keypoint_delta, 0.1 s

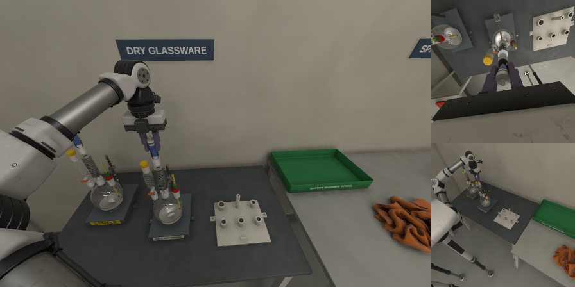R -207 310 435, 0 100 0, 100 0 8, 24. Base. Camera 742, 0 56 83, 100 0 0

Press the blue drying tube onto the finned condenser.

R501498500485500497514500500 B500500500
